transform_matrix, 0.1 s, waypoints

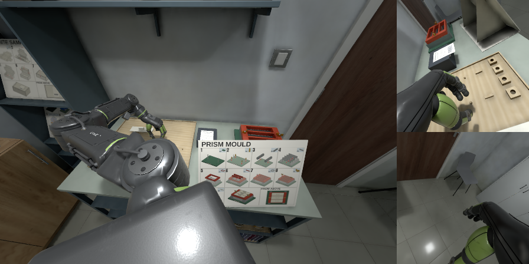R 329 -378 1211, 1 0 -100, 100 1 1, 96, tips 15 -12 123, 21 106 124, 4 106 125, -13 107 122, -28 104 102. L 55 638 911, -8 -16 -98, -92 38 1, 24, tips 15 -27 124, 24 -66 125, 6 -66 125, -10 -40 66, -21 -39 60. Base. Head 66 43. Camera 52 76 1433, 30 67 -68, 91 -41 0
right matrix: -0.008 1.000 0.005 0.329 1.000 0.008 0.000 -0.378 0.000 0.005 -1.000 1.211; gripper: 0.096; thumb: 0.015 -0.012 0.123; index: 0.021 0.106 0.124; middle: 0.004 0.106 0.125; ring: -0.013 0.107 0.122; little: -0.028 0.104 0.102
left matrix: -0.374 -0.924 -0.083 0.055 -0.909 0.383 -0.165 0.638 0.184 0.014 -0.983 0.911; gripper: 0.024; thumb: 0.015 -0.027 0.124; index: 0.024 -0.066 0.125; middle: 0.006 -0.066 0.125; ring: -0.010 -0.040 0.066; little: -0.021 -0.039 0.060
base: 0.000 0.000 0.000
head: 1.150 0.752

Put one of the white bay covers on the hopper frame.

right matrix: 0.000 1.000 -0.001 0.329 1.000 0.000 0.000 -0.378 0.000 -0.001 -1.000 1.211
left matrix: -0.427 -0.898 -0.103 -0.001 -0.880 0.439 -0.183 0.632 0.210 0.013 -0.978 0.903
base: 0.000 0.000 0.001
